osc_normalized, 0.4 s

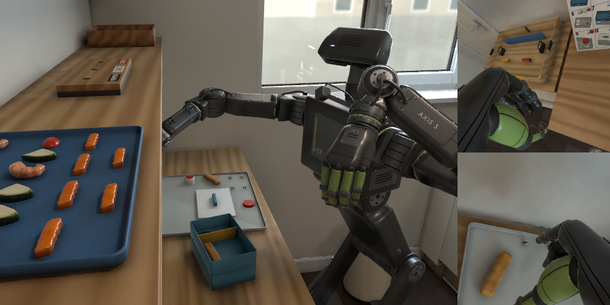R 645 -295 130, 0 0 -100, 69 -73 0, 67, tips 15 -9 124, 15 102 125, 6 44 75, -10 40 66, -21 39 59. L 372 334 373, -1 0 -100, -90 -43 1, 18, tips 15 -30 125, 21 -63 125, 5 -63 125, -12 -63 122, -27 -66 109. Base. Camera 837 819 740, -40 -82 -40, -90 44 0

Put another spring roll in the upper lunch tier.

[0.001, 0.002, -0.232, 0.000, 0.000, 0.000, -0.49, -0.005, -0.020, -0.009, 0.000, 0.016, -0.006, 0.000, 0.000, 0.000, 0.000, 0.000, 0.000, 0.000, 0.000, 0.000, 0.000, 0.000, 0.000, 0.000, 0.000, 0.000, 0.62, 0.000, 0.000, 0.000, 0.000, 0.000, 0.000, 0.000, 0.000, 0.000, 0.000, 0.000, 0.000, 0.000, 0.000, 0.000, 0.000, 0.000, 0.000]
